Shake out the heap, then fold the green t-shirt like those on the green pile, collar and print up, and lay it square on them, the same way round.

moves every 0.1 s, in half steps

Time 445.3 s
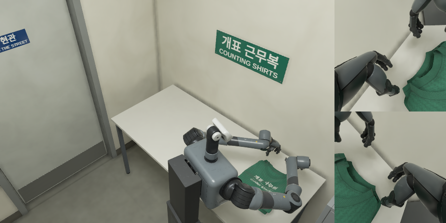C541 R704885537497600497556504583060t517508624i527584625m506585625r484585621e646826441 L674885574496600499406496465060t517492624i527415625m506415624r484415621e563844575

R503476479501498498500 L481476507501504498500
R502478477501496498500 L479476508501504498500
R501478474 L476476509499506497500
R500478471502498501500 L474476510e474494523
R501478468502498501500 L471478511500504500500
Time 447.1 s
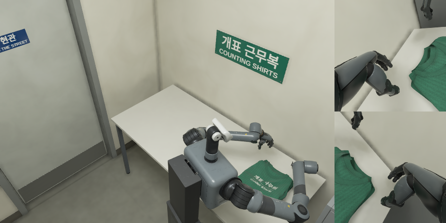C541 R704875521500600499552501586060t517508624i527584625m506585625r484585621e647822423 L661874579500600500404500472060t517492624i527415625m506415624r484415621e549843584

L489502500501504498500
L476504500499508497500
L460506502500514496500
R497498501 L449506501500520491500
L440510502500524489500
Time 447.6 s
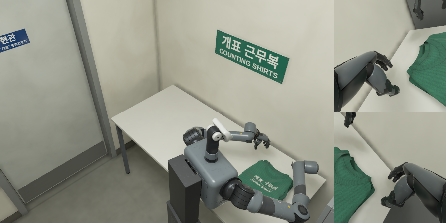C541 R704875521499600499552501586060t517508624i527584625m506585625r484585621e647822423 L653876580504600500402504482060t517492624i527415625m506415624r484415621e539844586

L436512502500526489500
L434514501500526491500
L437516498498526490500
L442516498499526488500
L445516495500528489500
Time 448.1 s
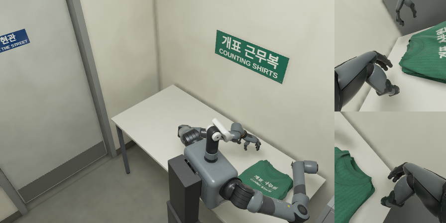C541 R704875522499600499552501586060t517508624i527584625m506585625r484585621e647822423 L637879579514599498401514506060t517492624i527415625m506415624r484415621e517841589

L450516493500528489500
L454518490499526488500
L457520489495524487500
L458520490493524486500
L463520490491524485500
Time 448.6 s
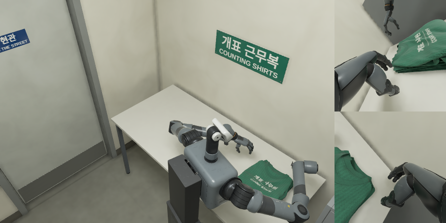C541 R704875521499600499552501586060t517508624i527584625m506585625r484585621e647822423 L625884577525597492408526529060t517492624i527415625m506415624r484415621e503832591

L463522490491522485500
L465524491491522485500
L467526490491522485500
L470526489491522485500
L471526487491522485500
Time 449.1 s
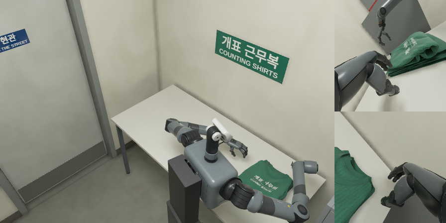C541 R704875521500600499552501586060t517508624i527584625m506585625r484585621e647822423 L616890573535591478421542544060t517492624i527415625m506415624r484415621e497829590

L474522489491522485500
L481520489492520488500
L486516492495514491500
L492512494496510494500
L495506496
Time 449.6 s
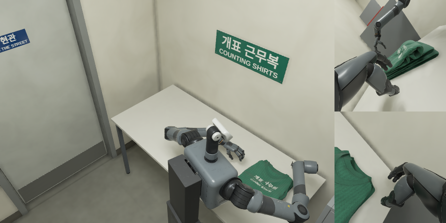C541 R704875522500600499552501586060t517508624i527584625m506585625r484585621e647822423 L612895571541585467433552553060t517492624i527415625m506415624r484415621e496839583

hold
L498500499500500500500
L500500500
hold
hold
hold
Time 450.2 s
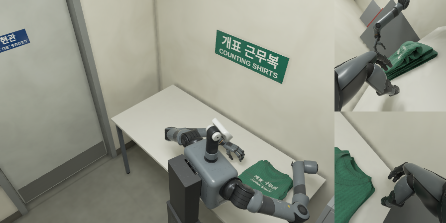C541 R704875522500600499552501586060t517508624i527584625m506585625r484585621e647822423 L612895570541585467434553553060t517492624i527415625m506415624r484415621e496840583

R490500498503500499500 L498496495500496500500
R478498495506500496500i500501500r500499500 L497490488499492497500t500499500r500501500
R466498489510500493500t500504500i500499500m500499500 L495482478499488497500m500501500
R456496487512500492500t500501500 L494478469499484497500m500500501
R446498482514500493500t500503500e478512442 L495476463498480495500t500495500i500503500m500501500e465474495
